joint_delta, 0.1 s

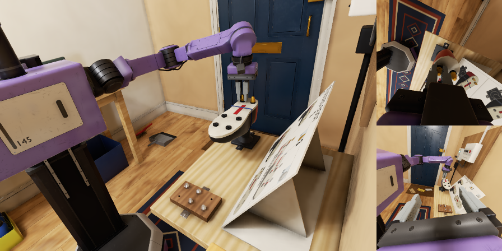R joints 133 79 63 129 11 -55 99, 364 -90 1174, -6 99 -15, 90 12 41, 94. L joints 135 93 57 89 42 128 -119, 414 588 965, 0 0 -100, 94 34 0, 14. Torso joints 689. Camera 827 -36 1293, -67 55 -50, 69 71 -14

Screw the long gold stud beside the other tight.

R499499500499501500499500 L493499504499503496207496
